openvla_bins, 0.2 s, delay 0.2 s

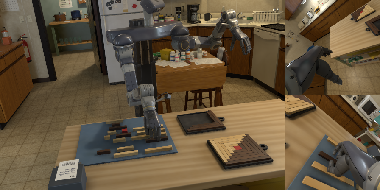R 72 207 1250, 12 92 38, 13 37 -92, 11, tips 18 29 107, 18 65 108, 6 43 74, -10 40 66, -21 39 59. L 598 -275 1629, 7 92 38, -42 -32 85, 96, tips 15 12 123, 21 -106 124, 4 -106 125, -13 -107 122, -28 -104 102. Base. Camera 696, -8 -92 -38

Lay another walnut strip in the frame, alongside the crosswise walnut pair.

128 128 128 128 128 128 25 128 130 128 128 126 128 128 128 128 128 128 128 128 128 128 128 128 128 128 128 128 255 128 128 128 128 128 128 128 128 128 128 128 128 128 128 128 128 128 128
